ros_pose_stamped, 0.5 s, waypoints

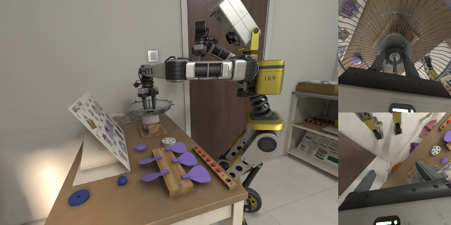R 275 48 343, 0 0 -100, 0 100 0, 110. L 528 226 140, 0 0 -100, -39 -92 0, 50. Base. Camera 54 1015 371, 39 -88 -28, -92 -39 -6
right_pose: {position: {x: 0.2752, y: 0.0484, z: 0.3428}, orientation: {x: 0.000, y: 1.000, z: 0.000, w: 0.000}}
right_gripper: {position: 0.1100}
left_pose: {position: {x: 0.5280, y: 0.2260, z: 0.1395}, orientation: {x: 0.980, y: -0.197, z: -0.001, w: 0.000}}
left_gripper: {position: 0.0497}
base: {forward: 0.0000, left: 0.0000, turn_left: 0.000}

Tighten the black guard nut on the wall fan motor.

right_pose: {position: {x: 0.2752, y: 0.0483, z: 0.3428}, orientation: {x: 0.000, y: 1.000, z: 0.000, w: 0.000}}
left_pose: {position: {x: 0.5272, y: 0.2265, z: 0.1404}, orientation: {x: 0.985, y: -0.171, z: -0.001, w: 0.000}}
left_gripper: {position: 0.0617}
